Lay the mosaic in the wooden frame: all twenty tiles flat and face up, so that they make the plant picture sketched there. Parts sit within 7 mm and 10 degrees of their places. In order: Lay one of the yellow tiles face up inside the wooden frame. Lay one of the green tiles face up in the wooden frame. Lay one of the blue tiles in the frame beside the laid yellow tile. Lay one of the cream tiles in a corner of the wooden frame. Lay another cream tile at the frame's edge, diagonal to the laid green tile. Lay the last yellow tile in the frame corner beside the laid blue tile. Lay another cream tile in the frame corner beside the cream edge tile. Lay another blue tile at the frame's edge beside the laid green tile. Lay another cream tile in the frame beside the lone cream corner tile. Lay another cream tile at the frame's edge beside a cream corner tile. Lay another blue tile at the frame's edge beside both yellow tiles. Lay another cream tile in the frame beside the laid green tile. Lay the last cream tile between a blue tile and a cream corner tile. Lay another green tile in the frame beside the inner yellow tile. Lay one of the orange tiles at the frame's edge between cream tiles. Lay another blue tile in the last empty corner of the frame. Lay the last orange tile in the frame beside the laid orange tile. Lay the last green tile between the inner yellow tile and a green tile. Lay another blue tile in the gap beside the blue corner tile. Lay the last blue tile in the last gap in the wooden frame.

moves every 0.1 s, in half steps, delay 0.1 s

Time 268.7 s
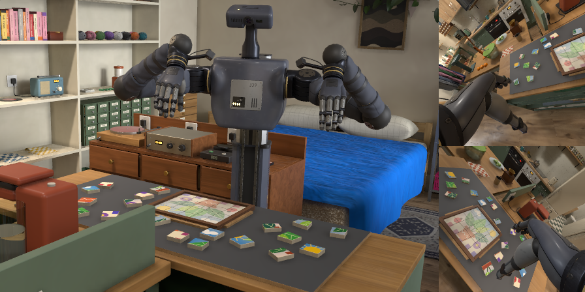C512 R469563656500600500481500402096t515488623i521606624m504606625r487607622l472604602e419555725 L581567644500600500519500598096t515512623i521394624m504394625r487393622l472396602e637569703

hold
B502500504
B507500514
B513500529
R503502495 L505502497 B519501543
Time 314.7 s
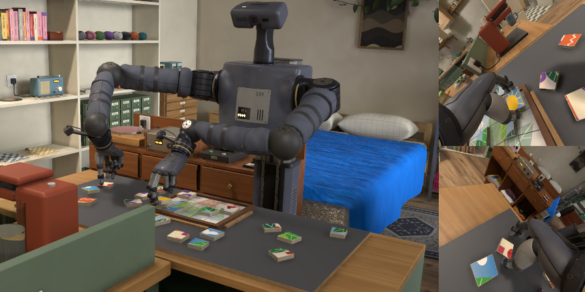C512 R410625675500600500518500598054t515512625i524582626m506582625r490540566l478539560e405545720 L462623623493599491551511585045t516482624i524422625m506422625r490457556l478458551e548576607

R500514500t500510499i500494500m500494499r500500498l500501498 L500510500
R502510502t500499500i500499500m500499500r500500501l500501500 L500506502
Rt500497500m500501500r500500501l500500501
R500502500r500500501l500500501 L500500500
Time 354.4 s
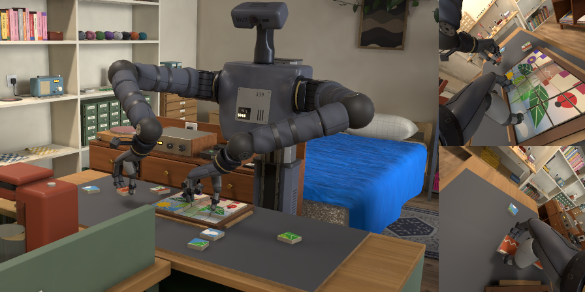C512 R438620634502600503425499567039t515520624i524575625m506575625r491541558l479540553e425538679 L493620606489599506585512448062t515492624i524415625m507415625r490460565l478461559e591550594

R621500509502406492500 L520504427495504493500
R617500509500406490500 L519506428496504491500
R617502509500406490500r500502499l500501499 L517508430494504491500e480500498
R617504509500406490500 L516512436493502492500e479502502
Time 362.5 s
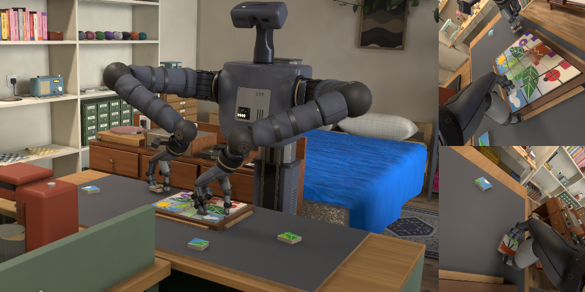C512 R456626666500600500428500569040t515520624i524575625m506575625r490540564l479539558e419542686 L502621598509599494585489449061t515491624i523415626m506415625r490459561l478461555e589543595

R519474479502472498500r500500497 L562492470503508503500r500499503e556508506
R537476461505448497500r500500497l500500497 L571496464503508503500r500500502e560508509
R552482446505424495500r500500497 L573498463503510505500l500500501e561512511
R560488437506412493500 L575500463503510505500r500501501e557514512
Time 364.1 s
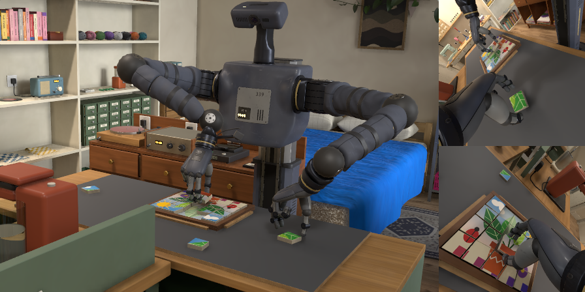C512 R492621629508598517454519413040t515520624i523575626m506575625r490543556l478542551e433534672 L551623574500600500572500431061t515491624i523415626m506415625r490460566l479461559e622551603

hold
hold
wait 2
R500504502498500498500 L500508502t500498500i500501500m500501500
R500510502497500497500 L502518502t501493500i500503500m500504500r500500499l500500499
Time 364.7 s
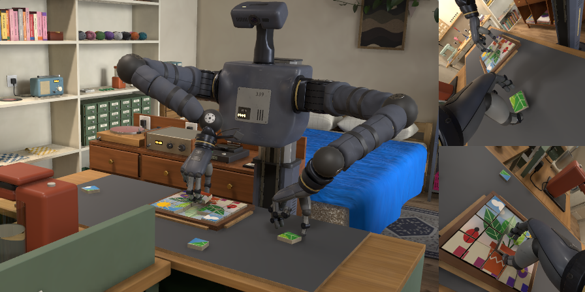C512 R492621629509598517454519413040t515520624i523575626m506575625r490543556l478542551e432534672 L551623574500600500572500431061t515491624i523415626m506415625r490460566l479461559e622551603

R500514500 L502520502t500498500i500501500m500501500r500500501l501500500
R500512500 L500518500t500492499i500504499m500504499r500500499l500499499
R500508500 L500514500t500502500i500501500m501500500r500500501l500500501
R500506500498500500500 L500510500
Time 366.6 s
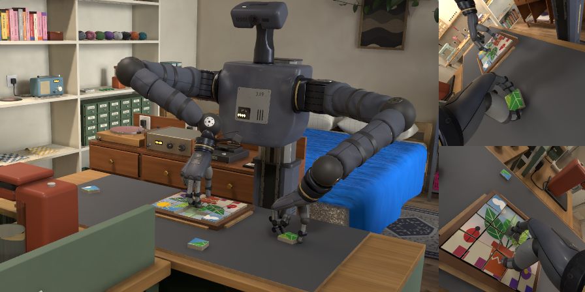C512 R492623629510598514454517413056t515512625i524582626m507583625r490542557l478540552e432536672 L551629574500600500572500431043t515483624i523425625m506425625r490460566l479460559e621553602

R466488513501522504500l500501504 L498472502500502500500t501484497r500500497l500500497
R435492525501540506500r500500502l501499504 L488470510502508498500t501484497i499508498m500508498r500500497
R407494535502558511500r500500502l501499504e473486533 L472474518502516498500i499509499l501499498
R389496542501568513500r500500502e469488538 L445478535504530499500r500500497l501499498e451488479
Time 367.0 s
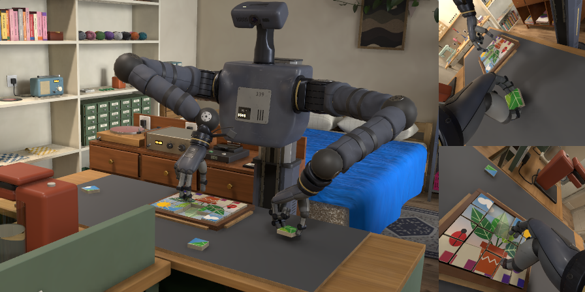C512 R484620631509599513439516423059t515510624i524584626m507584625r490541562l478540557e429534676 L550624575500600500570500429040t515479624i524424625m507424625r490460562l479460556e621552602

R385498543499570512500r500500502e466496544 L421482553507544497500r500500497l500499498e423490469
R385500543499572512500r500500502e466500546 L407488560507552497500e402498469
R385500543502574511500r500500502 L405492563509554498500r500499497l500500498e391506473
R385500543500572510500 L407496564511554498500e384510479
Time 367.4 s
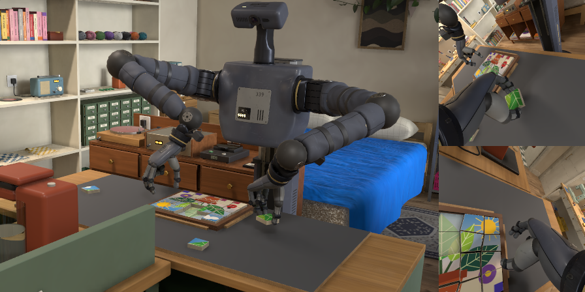C512 R459620641507599509407509465059t515510624i524584626m507584625r490540565l479539559e421532686 L535620585502600504545503411040t515480624i524425625m507425625r490460559l479459554e606550597

R386500543500572510500 L405500562510554500500l500499498e377510490
R386502543498572510500 L405502563510554502500e371510499
R386504543498572508500 L407502564510552502500r499499499
R386506543499572506500 L407502564510552502500
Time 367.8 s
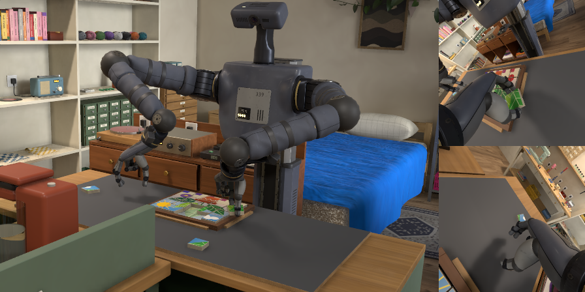C512 R437620649504600506401504513059t515510624i524584626m507584625r490540566l479539559e414534698 L516620598505599509510509401040t515480624i524425625m507425625r490459557l478459552e578552594

R389508542496570507500 L407504562509552504500e365520537
R400512538497564505500 L417506556509548504500r500499499
R416512531497554503500 L431506547507540504500
R444510521499536504500 L454506533505526503500
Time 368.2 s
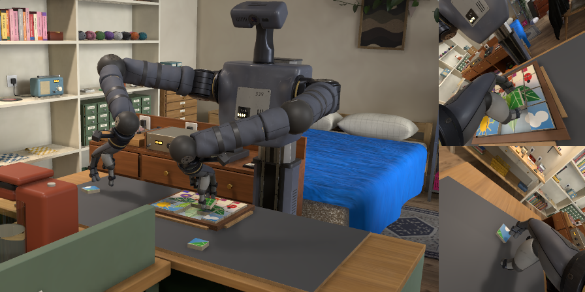C512 R409622659502600501426501567059t515510624i524584626m507584625r490540566l479539559e409537709 L494621613508599515466517407040t515480624i524425625m507425625r490458556l478458551e550557602

R471504510499520504500 L475502519502514502500
R491502504500508502500 L492500507
L500500500500502500500
hold
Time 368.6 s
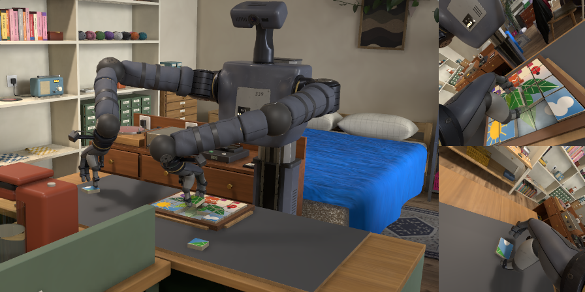C512 R401623662500600500440500580059t515510624i524584626m507584625r490540566l479539559e408540712 L487621618509598516454519413040t515480624i524425625m507425625r490457556l478458551e540560608

R500500500500500500500
hold
hold
hold
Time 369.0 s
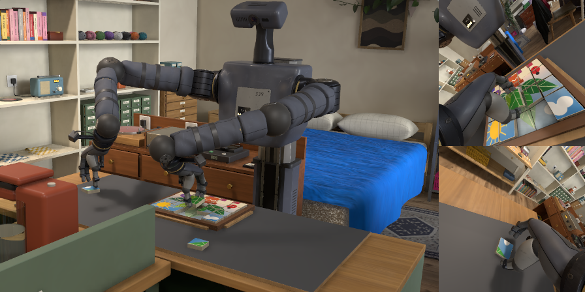C512 R401623662500600500440500580059t515510624i524584626m507584625r490540566l479539559e408540712 L487622618509598517454519413040t515480624i524425625m507425625r490457556l478458551e540560608

hold
R500508500t500503500i500497500m500497500 L498504500
R502516500t500505500i500498500m500498500 L498510500
R502520500t500502500i500498500m500498500 L500514500
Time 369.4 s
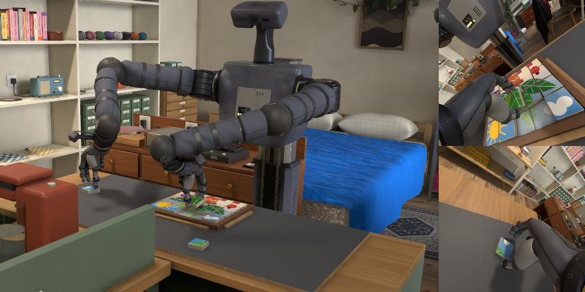C512 R401624662500600500440500580059t515510624i524584626m507584625r490540566l479539559e408540712 L487622618509598516454519413040t515480624i524425625m507425625r490457556l478458551e540560608

R500518500t500505500i500498500m500497500 L500514500
R500514500t500499500i500499500m500499500 L500510500
R502510500t500499500 L500506500
R502506500m500501500
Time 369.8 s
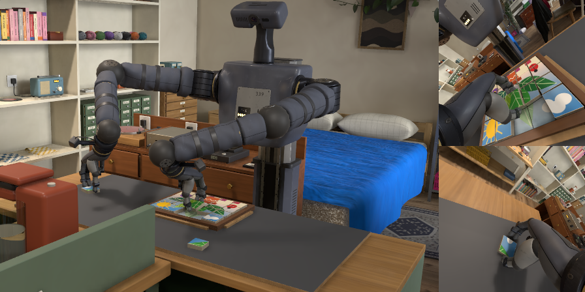C512 R401628662500600500440500580050t515515625i524581626m506580625r490540566l479539559e408542710 L487625618509598516454519413040t515480624i524425625m507425625r490457556l478458551e539562609

hold
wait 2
R498500500t500508500i500492500m500491500 L500502500t501492499i500504499m500504499
Rt500502500i500499500m500499500 Lt500501500i500501500m500501500
R498500500t500508499i500496499m500496499r500500499l500501499 Lt500501500i500498500m500498500
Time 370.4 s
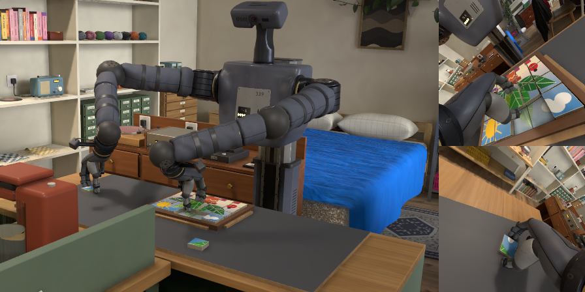C512 R401629662500600500440500580050t515514625i524579626m507579626r490540566l479539559e408542710 L486625618509598516454519413041t515480624i524425625m507425625r490457556l478458551e539562609

Rt500504500i500494500m500494500r500500501l500501500 Lt500502500i500497500m500497500
Ri500495500m500495500 L500498500t500503500i500496500m500496500
Rt500499500i500495500m500495500r500500501l500500501 L500494500t500507500i500494500m500494500r500501502l500501501
R502498500t500505499i500499499m500499499r500500499 L500482500i500496500m500496500r500503503l501502505e503486497
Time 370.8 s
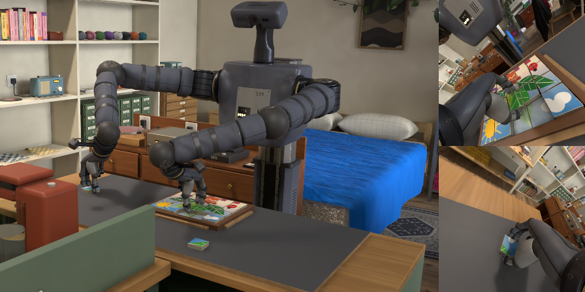C512 R401629662500600500440500580040t515519624i524574626m507574625r490540566l479539559e408542710 L486625618509598516454519413045t515482624i524422625m507422625r490457556l478458551e539562609

R502494500t501512498i499497499m500497499r500500497l500500498 L502474498500498500500r500502506l500501503e504480493
R500482500t501518496i499495499m500495498 L502478490498492500500r500501504l501502504e508484491
R502472498500502500500t501516497r500500497l501500497 L503488478498484500500r500500503l501502503e514494491
R514470491500512500500t501515497i500491499m499492498r500500497l501501497 L507492459495468497500r500500502e524494485
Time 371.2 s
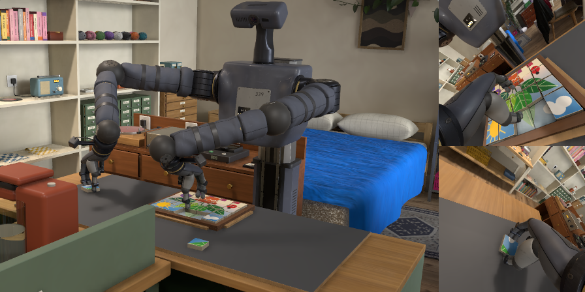C512 R401627662500600500440500580037t515521624i523574625m507574625r490540564l479540558e408542711 L486621617509598516456518412056t515489624i524418625m507418625r490460561l478460555e540559608

R529472480498526500500r500500497e509486475 L509492439491452494500r500500502l500500502e533492480
R555478461499550496500r500500497l500500498 L509496428491444496500r500500502e538492477
R581482448499570494500r500500497l500500498 L510498426490444498500r500500502l500500501
R595488440499582494500 L510500424490444498500r500500502l500500502
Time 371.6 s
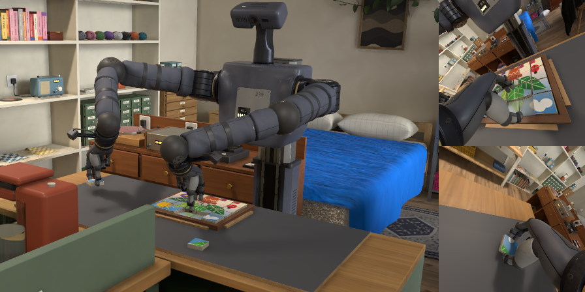C512 R408621657501600499459502591037t515521624i524573626m506573625r490540561l479540555e410539705 L488620605507599513487514402056t515489624i524418625m507418625r490460564l478461558e546558604

R597494439500586492500i499492498r500501497l500501498 L510500426491442496500
R597498439500588492500 L509500428490442498500
R597500439502588492500 L509500428490442500500
R597500437502588490500r499501499l500501498e517520469 L509500428492442500500
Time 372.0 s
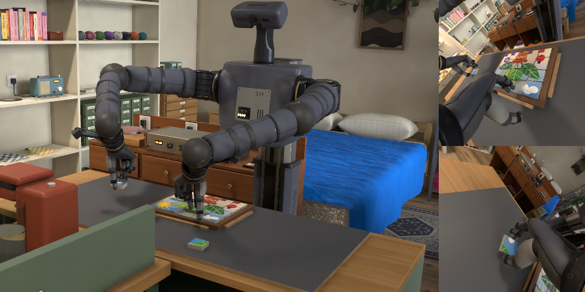C512 R429620644505600497522502598037t515521624i524573625m506573625r490541558l479541553e415544692 L490620588505600509531507405056t515489624i524418625m507418625r490460566l478461560e556557600

R597500437503588488500e513514478 L510502426492442500500
R597502437503588488500 L510506426492444500500
R597502437504588489500r500501499 L509508430492444500500
R597500437504588489500 L508510436493448503500
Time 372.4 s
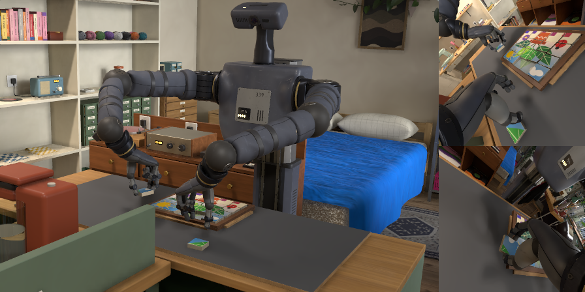C512 R451620630509599495577496563037t515521624i524573625m506573625r490542557l478542551e418548686 L492621571502600504569501428056t515489624i524418625m507418625r490460566l478461560e564557597

R597502439504588489500 L507512446495458503500
R597502439505588487500 L504510464495472503500
R595504438507586487500 L502506480496484501500
R585506445506578489500 L502502492498492500500
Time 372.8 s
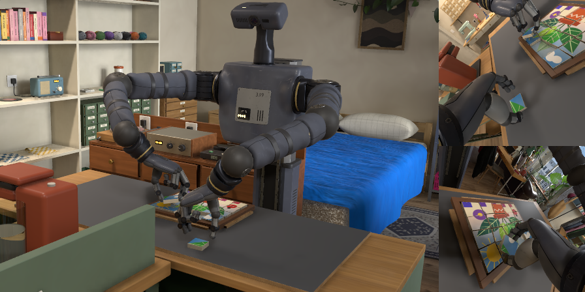C512 R473620616513599493599487502037t515521624i524573625m506573625r490542556l478542551e419550685 L493623559500600501589500454056t515489624i524418625m507418625r490460566l478461560e570559596

R573504454504566489500 L500500498
R549504470502544492500
R528504483501526496500
R510502492
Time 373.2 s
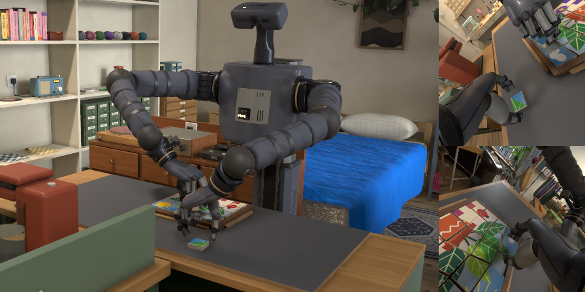C512 R488621606517598491587481455037t515521624i524573625m506573625r490542556l478542551e422546681 L493623558500600500590500457056t515489624i524418625m507418625r490460566l478461560e571559596

R502500498
R500500500498500500500
hold
hold
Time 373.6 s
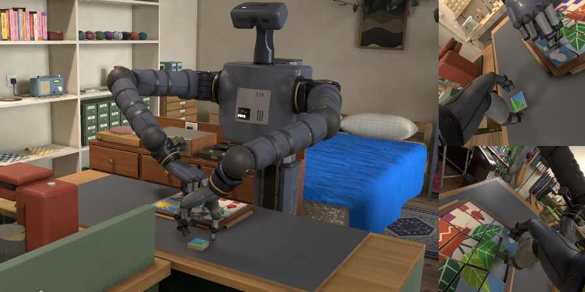C512 R490621604517598490585480451037t515521624i524573625m506573625r490542556l478542551e423546680 L493623558500600500590500457056t515489624i524418625m507418625r490460566l478461560e571559596

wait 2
R500504502 L500508502t500497500i500501500m500501500
R500510502 L500516502t500492500i500504500m499504500r500499499l501499498
R502514500 L500520502t500497500i500502500m500501500r500499500l501500500
R502514500 L500520502t500492500i499505500m500504500r500500499l501500498
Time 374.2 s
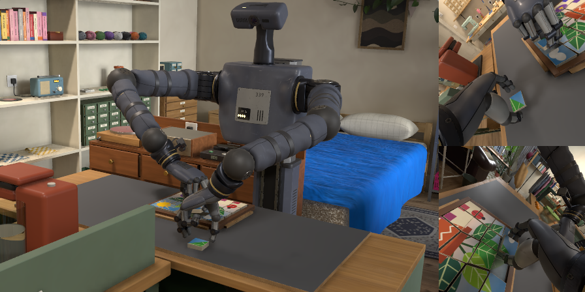C512 R490622605517598490585480451037t515521624i524573625m506573625r490542556l478542551e423546680 L493625559500600500590500457053t515486624i524419625m507419625r490460565l478461560e570560596

R500510500 L500516502t500503500i500499500m500499500r500500501l500500501
R500506500 L500508502i500499500m500499500
R500502500 L500504502m500499500l500500501
hold
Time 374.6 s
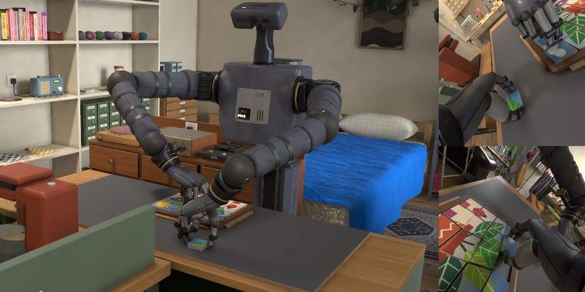C512 R490625605517598490585480451037t515521624i524573625m506573625r490542556l478542551e423548680 L493628559500600500590500457050t515485624i524421625m506420625r490460566l479461559e570562596

R500500500
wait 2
L500500500
hold
Rt500512498i499494499m500494498 Lt500495500i500504500m500504500
R500500500t500504500i500498500m500498500 L500500498t500488500i500511500m500511500
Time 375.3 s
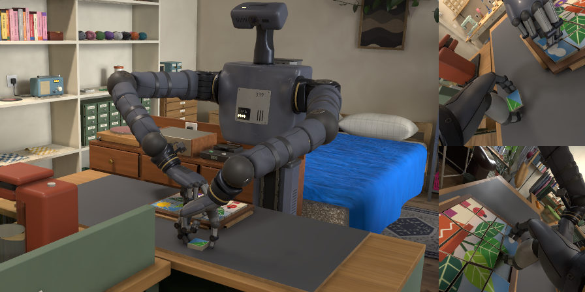C512 R490625604517598490585480451037t515521624i524573625m506573625r490542556l478542551e423548680 L493629559500600500590500457052t515487624i524420625m506420625r490460566l479461560e570562596

R500502500t500499500i500501500m500501500 Lt500495500i500502500m500502500l500500499
Rt500498500i500502500m500502500 Li500502500m500502500l501500500
Rt500497500i500504500m500504500 Lt500498499i500503499m500502499
R500498500t500496500i500504500m500504500 Lt500491499i500507499m500506499r500500498l500500498
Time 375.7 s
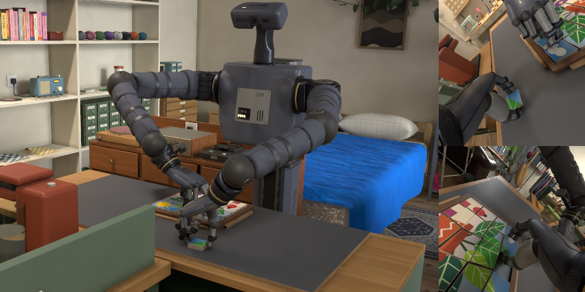C512 R490625604517598490585480451041t515518624i524575625m506575625r490542556l478542551e423548679 L493629558500600500590500457041t515481624i524425626m506425625r490460566l479461559e569562596

R500494500t500491500i500509500m500509500r500500503l500498504 Lt501485497i499509498m500508498r500500497l500500497
R500482502r500499504l500499503 Lt501484497
R498474502r500498507l501498506 Li499508499m499508498r500500497l501499497
R491478506r500500504l500499503 L500498500r500500497
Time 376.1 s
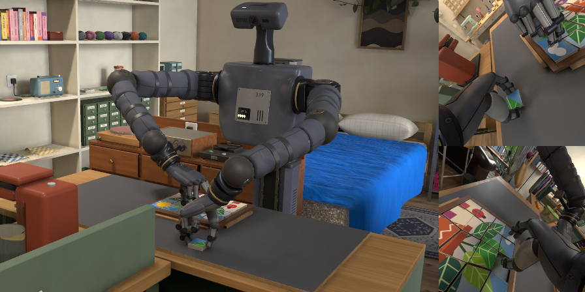C512 R490623604517598490585480451058t515510624i524583625m506583625r490542559l478541554e423547680 L493629558500600500590500457036t515479624i524428625m507428625r490460563l479461557e569562596

R479484512502500502500r500500504l500500503 L500494500l501499498
R455484521503500505500r500500502l500500502 L498482500m500507498r500500497l500500498
R434484531505500507500r500500502 L500472502500496500500e513478497
R427484537505500507500r500500502 L497470516500486500500r500499497l500500498e532466493
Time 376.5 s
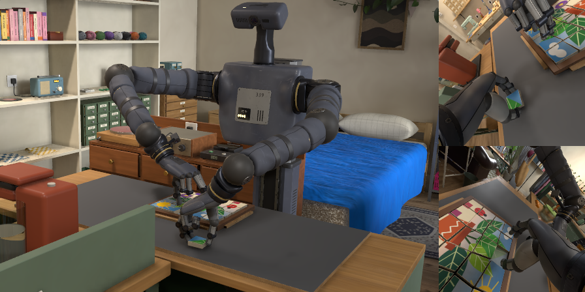C512 R482619608515599491585483450060t515509624i524584625m506584625r490541564l478540558e420543684 L493626558500600500590500457036t515479624i524428625m506428625r490460560l479460554e569561596

R424484539505500507500l501500501 L493472531500476500500
R431486534505500507500r500499501 L490478549500458498500
R440490530503500505500r500499501e490490520 L484484566502444498500r499499498l500499499e546426497
R447490526503500505500l500499501e487488534 L483488568502444498500
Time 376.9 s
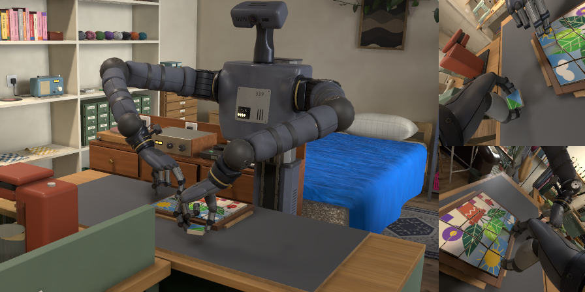C512 R468616615510599494586488450060t515509624i524584625m506584625r490541566l479540559e414539694 L491622565501600500597499475036t515479624i524428625m506428625r490459558l479460552e579553594

R461492520e488498526 L489494553502458498500
R475496513502500502500e492500517 L490498537502472500500
R480498508502500502500 L492500529502476500500
R482498506502500502500 L494500527502476498500
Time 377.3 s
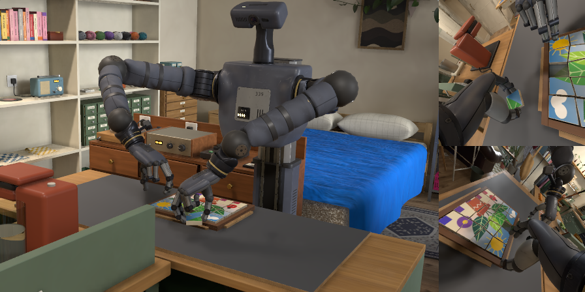C512 R458615620508600495586491450060t515509624i524584625m506584625r490540566l479539560e412538700 L488620577502600502599498510036t515479624i524428625m506428625r490458556l478459552e580536596

R480496508502500502500 L494498529502476498500
R479496512502500502500 L491498531500476498500
R479496512502500502500 L492498529500476498500e446440533
R479496510 L494500527500476498500e464464523
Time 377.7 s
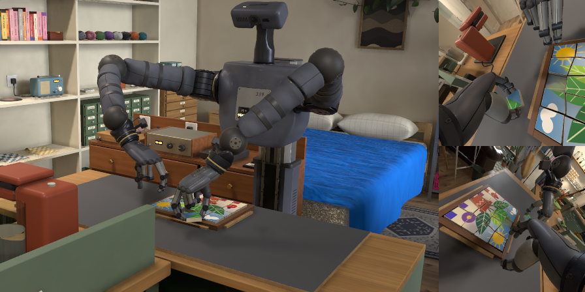C512 R454614622506600497586493450060t515509624i524584625m506584625r490540566l479539560e411537703 L487620584502600503596497528036t515479624i524428625m506428625r490458556l478459552e571522601

R482496508502500502500 L496502528502476498500e479482514
R484496509 L494502527502476498500e486492507
R482496508502500502500 L494500527500476498500e498506498
R479496510 L492500527500478498500e508518490
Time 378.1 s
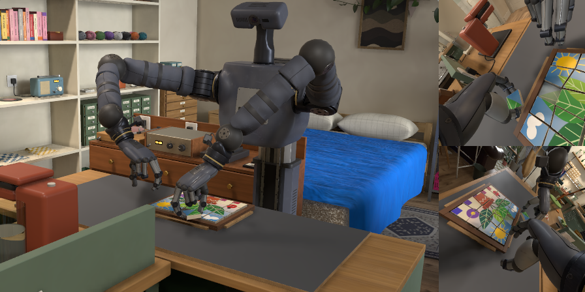C512 R450613624505600497586495450060t515509624i524584625m506584625r490540566l479539560e410537706 L486620590503600504589495545036t515479624i524428625m506428625r490458556l478459552e565517604

R479498510502500502500 L493500525500478500500e509522488
R482498508 L495502525500476500500
R482496508 L492502527500476498500
R470494516502500502500 L489504543501466496500e478518499
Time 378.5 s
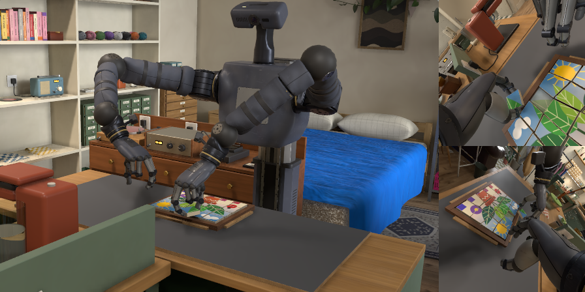C512 R445613626503600498586496449060t515509624i524584625m506584625r490540566l479539560e409536708 L484621595503600505580495560036t515479624i524428625m506428625r490458556l478459552e566521602

R452492523503500505500 L484506564501448496500e466544495
R455492521503500505500 L485506562501450496500e465554492
R470494514 L491504541500466498500e475544495
R489498506 L496504518498482498500e486526497
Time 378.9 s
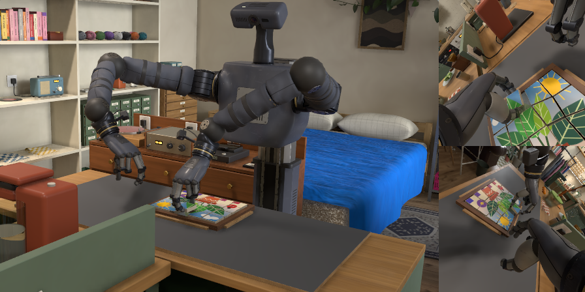C512 R436611630501600500586499449060t515509624i524584625m506584625r490540566l479539560e408536713 L481622607504600506556493582036t515479624i524428625m506428625r490458556l478459552e560529601

R498500502 Le494514499
hold
hold
hold
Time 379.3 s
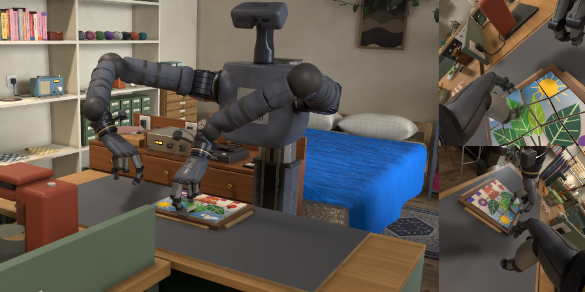C512 R435611631501600500586499449060t515509624i524584625m506584625r490540566l479539560e408536714 L481622609504600506552493585036t515479624i524428625m506428625r490458556l478459552e558532601

hold
hold
L500502500502500502500
L500506500503500505500
L500508502
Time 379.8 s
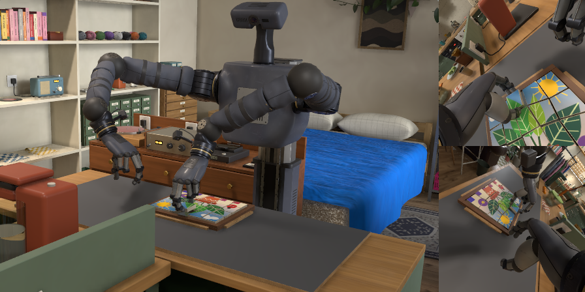C512 R435611631500600500586500449060t515509624i524584625m506584625r490540566l479539560e408536714 L481622609503600506552493585036t515479624i524428625m506428625r490458556l478459552e558533601

L500508502
L500506500
L500504500
hold
